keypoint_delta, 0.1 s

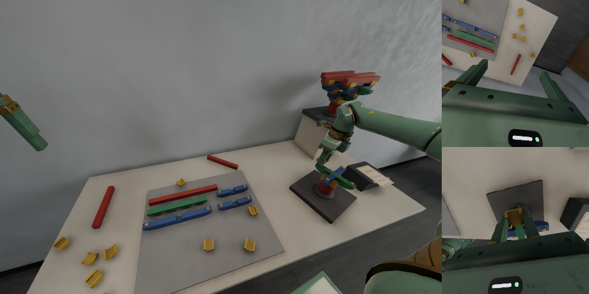R 435 427 457, -1 100 1, 85 0 52, 31. L -389 160 193, 0 100 0, -92 0 -39, 110. Base. Head -23 38. Camera 599, 0 62 79, 100 0 0

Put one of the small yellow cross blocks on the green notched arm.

R501505498508499507490499496 L500500500 B500500500
